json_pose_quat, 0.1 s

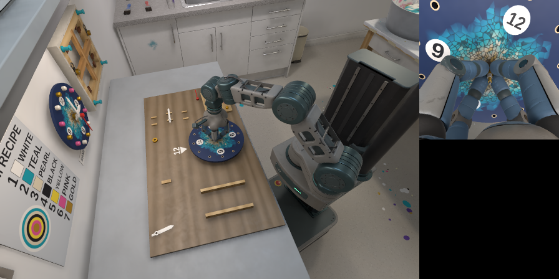R 329 -274 64, 1 0 -100, -59 -81 0, 10, tips 0 -14 158, 15 0 158, 0 15 158, -14 0 158. Base. Camera 633 302 839, -27 -57 -77, -87 49 -6
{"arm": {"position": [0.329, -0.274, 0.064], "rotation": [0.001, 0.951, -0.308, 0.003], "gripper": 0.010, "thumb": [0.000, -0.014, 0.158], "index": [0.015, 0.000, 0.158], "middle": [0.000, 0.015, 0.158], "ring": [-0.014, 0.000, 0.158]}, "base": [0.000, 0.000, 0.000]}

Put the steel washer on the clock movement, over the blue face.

{"arm": {"gripper": 0.000, "thumb": [0.000, -0.008, 0.155], "index": [0.006, 0.000, 0.153], "middle": [0.000, 0.006, 0.153], "ring": [-0.006, 0.000, 0.153]}}
